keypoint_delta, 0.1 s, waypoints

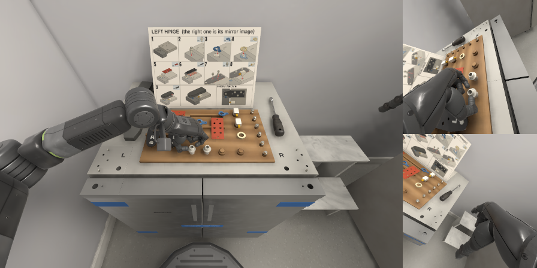R 412 239 224, 0 100 0, 0 0 100, 72, tips 15 -12 123, 16 105 124, 6 43 75, -10 40 66, -21 39 60. L -32 434 311, 0 100 0, -91 0 -40, 11, tips 17 -28 106, 18 -65 108, 6 -43 74, -10 -40 66, -22 -39 60. Base. Head 0 43. Camera 464, 0 76 65, 100 0 0

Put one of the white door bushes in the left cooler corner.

R499500500501500505501500496t500500500i500500500m500500500r500500500l501500499 L500502500496501498504500502t500500500i499500500m500500500r500500500l500500500 B500500500
